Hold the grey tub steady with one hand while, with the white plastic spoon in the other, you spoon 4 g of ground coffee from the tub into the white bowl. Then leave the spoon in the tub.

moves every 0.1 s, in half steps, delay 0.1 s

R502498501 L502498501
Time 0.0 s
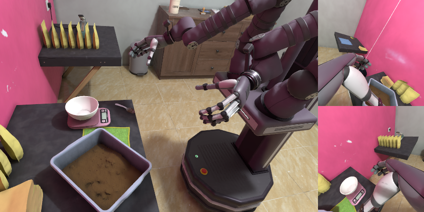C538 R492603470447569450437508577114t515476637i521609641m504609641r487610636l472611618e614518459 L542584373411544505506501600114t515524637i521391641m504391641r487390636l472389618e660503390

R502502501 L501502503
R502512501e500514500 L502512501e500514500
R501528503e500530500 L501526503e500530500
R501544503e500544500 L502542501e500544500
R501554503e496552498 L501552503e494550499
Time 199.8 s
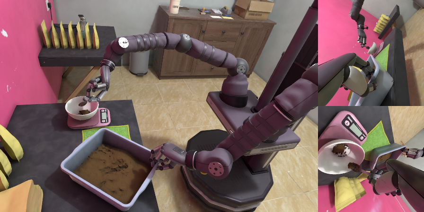C538 R434633434424518438558562447000t523570622i521572642m504572640r491530561l479531556e546597517 L518663369444583500562541433000t515467639i523451640m506453640r491463558l477465552e620556369

R491508536456506489500e491572552
R492510537458506490500e491580552
R493508532463504492500e497572537
R495504527471504494500e498556526
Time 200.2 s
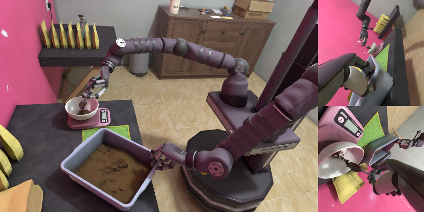C538 R432634440422508438559541431000t523570622i521572642m504572640r491530561l479531556e545608526 L518663369444583500562541433000t515467639i523451640m506453640r491463558l477465552e620556369

Re498534513
R501498507
hold
hold
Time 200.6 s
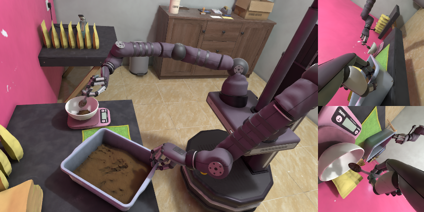C538 R431634444421503439559530425000t523570622i521572642m504572640r491530561l479531556e545615530 L518663370444583500562541433000t515467639i523451640m506453640r491463558l477465552e620556369

hold
hold
hold
R503498499
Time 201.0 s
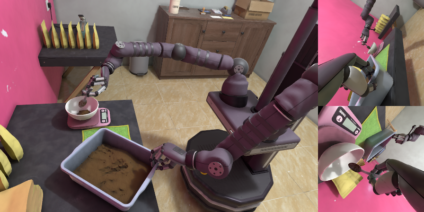C538 R431634444421503439559530425000t523570622i521572642m504572640r491530561l479531556e545615530 L518663370444583500562541433000t515467639i523451640m506453640r491463558l477465552e620556369

R504498497
hold
hold
hold
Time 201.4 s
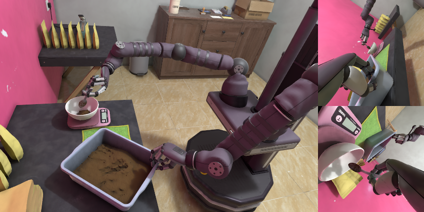C538 R431634444421503439559530425000t523570622i521572642m504572640r491530561l479531556e545615530 L518663369444583500562541433000t515467639i523451640m506453640r491463558l477465552e620556369

R510492489506500501500
R520488474514500503500e501480503
R534478452529500506500e503456499
R543476439537500508500e508428488
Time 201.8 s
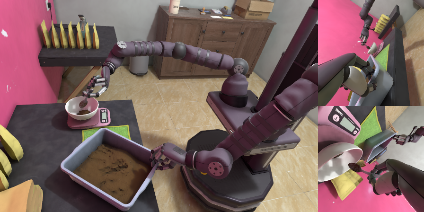C538 R434633440421507439559537428000t523570622i521572642m504572640r491530561l479531556e545612531 L518663369444583500562541433000t515467639i523451640m506453640r491463558l477465552e620556369

R549474426540500509500e510410471
R551480423541500508500e514406455
R553488419537500508500
R552494416533500506500
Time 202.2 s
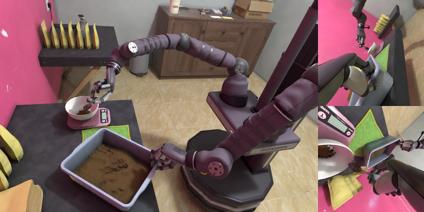C538 R442630426421517442556557440000t523570622i521572642m504572640r491530561l479531556e547596525 L518663369444583500562541433000t515467639i523451640m506453640r491463558l477465552e620556369

R552504412529500506500
R551508405529500506500
R554510399526502507500
R555510398526502507500
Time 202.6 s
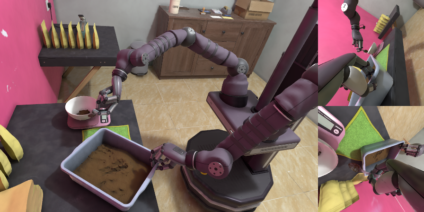C538 R450632411420523445554567450000t523570622i521572642m504572640r491530561l479531556e549587515 L518663369444583500562541433000t515467639i523451640m506453640r491463558l477465552e619556369

R557512399527500505500
R556512400527500505500
R554512399527500505500
R554512399526502507500
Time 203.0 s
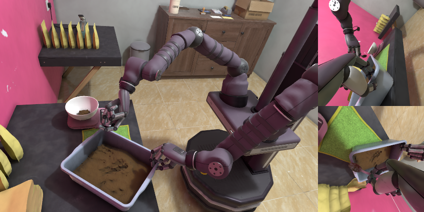C538 R461635391419530450551578463000t523570622i521572642m504572640r491530561l479531556e555580493 L518663369444583500562541433000t515467639i523451640m506453640r491463558l477465552e619556369

R557512399526500507500
R556512400524500506500
R547510416521500504500
R535508437516502504500
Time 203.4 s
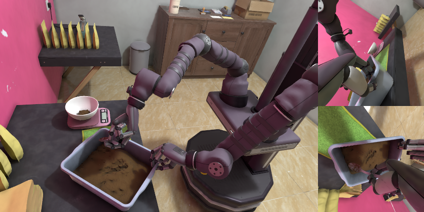C538 R471638373418534454549584476000t523570622i521572642m504572640r491530561l479531556e561583474 L518663369444583500562542433000t515467639i523451640m506453640r491463558l477465552e619556369

R520502465
hold
hold
hold
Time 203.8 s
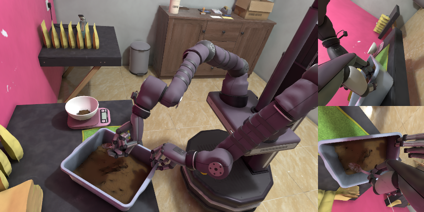C538 R473639369417535456547585479000t523570622i521572642m504572640r491530561l479531556e563585469 L518663369444583500562541433000t515467639i523451640m506453640r491463558l477465552e619556369

hold
hold
R500498504
hold
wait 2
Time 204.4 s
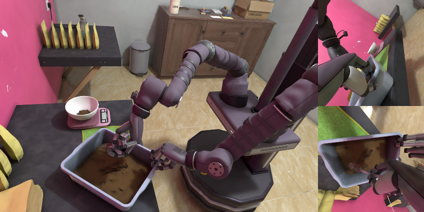C538 R473639369417535456547585478000t523570622i521572642m504572640r491530561l479531556e563585469 L518663369444583500562541433000t515467639i523451640m506453640r491463558l477465552e619556369

R500512500
R498530499
R495554497
R491568495
R490572497
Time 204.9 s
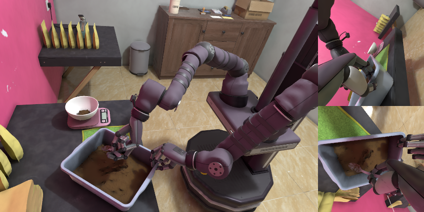C538 R472644369417535456547585479000t523570622i521572642m504572640r491530561l479531556e562588468 L518663369444583500562541433000t515467639i523451640m506453640r491463558l477465552e619556369

R491566500
R490554506
R488544510
R486528515
